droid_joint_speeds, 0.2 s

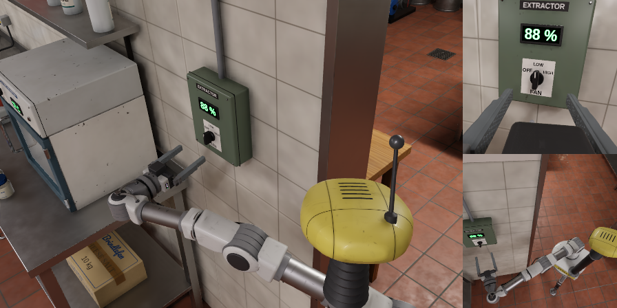R joints -69 65 -2 28 -89 104 94, 463 495 1266, 81 -59 3, -59 -81 0, 80. Torso joints 315. Camera -528 244 2026, 79 11 -60, 8 -99 -7

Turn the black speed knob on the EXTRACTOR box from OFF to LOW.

[-0.02, 0.01, 0.00, -0.01, 0.00, 0.02, 0.00, 0.00, 0.000]
